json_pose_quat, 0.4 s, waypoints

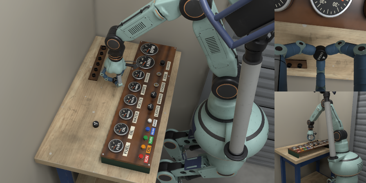R 425 -6 72, 2 -1 -100, 41 91 -1, 20, tips 0 -18 132, 16 9 131, -14 10 131. Camera 172 896 1084, 11 -65 -75, -97 -22 5
{"arm": {"position": [0.425, -0.006, 0.072], "rotation": [0.010, 0.208, 0.978, -0.005], "gripper": 0.020, "thumb": [0.000, -0.018, 0.132], "index": [0.016, 0.009, 0.131], "middle": [-0.014, 0.010, 0.131]}}

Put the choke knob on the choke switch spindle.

{"arm": {"position": [0.338, -0.022, 0.093], "rotation": [0.002, 0.507, 0.862, -0.013], "gripper": 0.005, "thumb": [0.000, 0.002, 0.116], "index": [-0.010, -0.006, 0.105], "middle": [0.011, -0.007, 0.105]}}
